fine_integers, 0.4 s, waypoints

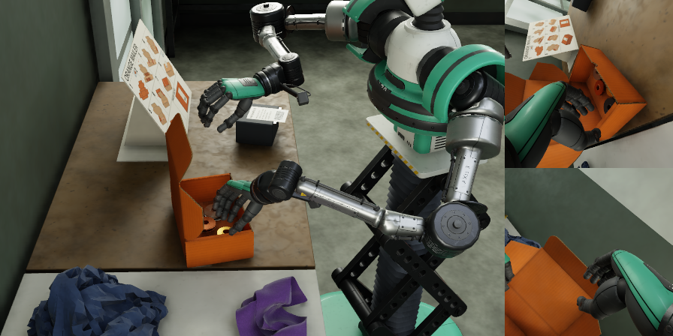R 512 -41 276, 64 2 -77, 75 22 63, 32, tips 15 24 124, 21 70 126, 4 70 125, -12 70 122, -28 72 110. L 523 112 108, 53 -6 -85, 11 99 0, 32, tips 15 -24 124, 21 -70 126, 4 -70 125, -13 -71 122, -28 -73 109. Base. Camera 853 1193 1011, -27 -78 -56, -95 33 1
51187,-4108,27601,15864,19875,5969,3164,1477,2358,12410,2106,7020,12576,369,7025,12540,-1232,7043,12196,-2783,7245,10959,52284,11200,10767,1493,25798,-370,3167,1491,-2355,12429,2100,-7015,12559,409,-7029,12508,-1260,-7110,12169,-2777,-7258,10946,0,0,0

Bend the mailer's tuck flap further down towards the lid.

55241,-2639,30942,19376,18724,5324,3144,1476,2347,12412,2105,7025,12574,351,7038,12543,-1271,7018,12190,-2768,7183,10930,52073,11475,10026,2084,28190,-378,3237,1486,-2344,12414,2164,-7064,12570,407,-7043,12564,-1258,-7116,12166,-2801,-7278,10919,-1,-5,-4
